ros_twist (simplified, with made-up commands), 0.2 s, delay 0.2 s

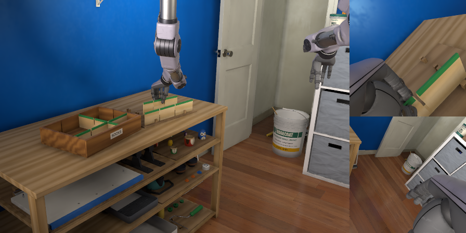R 220 -340 1048, 0 0 -100, 100 0 0, 96, tips 15 -12 123, 26 105 124, 5 106 125, -16 106 122, -40 102 103. L 440 372 841, 5 6 -100, -67 -74 -8, 0, tips 15 -40 123, 21 -54 126, 5 -51 124, -11 -48 122, -28 -49 109. Base. Camera -1251 -138 1377, 91 24 -33, 26 -97 2

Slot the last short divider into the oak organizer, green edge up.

right_twist: {linear: {x: 0.000, y: 0.000, z: 0.000}, angular: {x: 0.00, y: 0.00, z: 0.00}}
right_gripper: {position: 0.096}
right_thumb: {thumb_x: 0.000, thumb_y: 0.000, thumb_z: 0.000}
right_index: {index_x: 0.000, index_y: 0.000, index_z: 0.000}
right_middle: {middle_x: 0.000, middle_y: 0.000, middle_z: 0.000}
right_ring: {ring_x: 0.000, ring_y: 0.000, ring_z: 0.000}
right_little: {little_x: 0.000, little_y: 0.000, little_z: 0.000}
left_twist: {linear: {x: 0.001, y: -0.002, z: 0.148}, angular: {x: 0.00, y: 0.00, z: 0.00}}
left_gripper: {position: 0.000}
left_thumb: {thumb_x: 0.000, thumb_y: 0.000, thumb_z: 0.000}
left_index: {index_x: 0.000, index_y: 0.000, index_z: 0.000}
left_middle: {middle_x: 0.000, middle_y: 0.000, middle_z: 0.000}
left_ring: {ring_x: 0.000, ring_y: 0.000, ring_z: 0.000}
left_little: {little_x: 0.000, little_y: 0.000, little_z: 0.000}
cmd_vel: {linear: {x: 0.000, y: 0.000}, angular: {z: 0.00}}
